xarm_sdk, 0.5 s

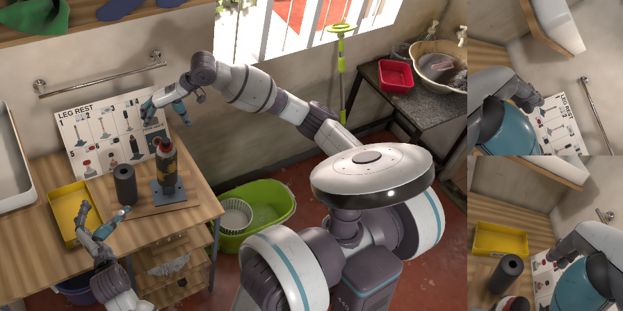R 727 138 1208, -1 0 -100, 51 86 0, 119, tips 21 -14 152, 30 130 154, 6 130 154. L 530 441 1157, 70 -72 0, -69 -67 27, 119, tips 21 13 152, 30 -130 154, 6 -130 154. Base. Camera -284 595 2348, 52 -39 -76, -52 -85 8
right.set_servo_cartesian([727.0, 137.8, 1207.6, -179.8, -0.3, 149.4])
right.set_gripper_position(850)
right.move_thumb(21.4, -13.6, 151.9)
right.move_index(29.9, 129.6, 153.6)
right.move_middle(5.8, 130.3, 154.5)
left.set_servo_cartesian([530.4, 440.8, 1156.6, 90.5, -74.3, 43.7])
left.set_gripper_position(850)
left.move_thumb(21.4, 13.5, 151.9)
left.move_index(29.9, -129.6, 153.6)
left.move_middle(5.8, -130.1, 154.5)
base.move(0.0, 0.0, 0.0)

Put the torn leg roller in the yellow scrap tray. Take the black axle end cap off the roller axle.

right.set_servo_cartesian([745.0, 147.1, 1176.5, -179.9, -0.3, 149.4])
right.set_gripper_position(677)
right.move_thumb(21.7, 2.3, 153.0)
right.move_index(29.8, 114.1, 154.8)
right.move_middle(5.8, 114.0, 154.4)
left.set_servo_cartesian([577.5, 379.3, 1202.7, 97.7, -76.4, 38.4])
left.move_thumb(21.3, 13.5, 151.9)
base.move(0.1, 0.3, 0.0)
